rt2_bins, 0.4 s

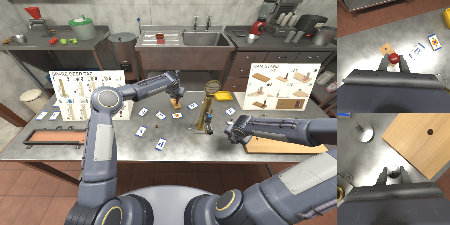R 411 -363 16, 24 -24 -94, -70 -71 0, 35. L 678 -57 100, 46 -20 -86, -39 -92 0, 28. Base. Head 0 49. Camera 52 -1 657, 66 0 -75, 0 -100 0

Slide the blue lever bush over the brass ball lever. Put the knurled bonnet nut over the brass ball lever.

0 129 133 168 129 127 134 254 124 132 157 128 128 128 254 128 128 128 128 128
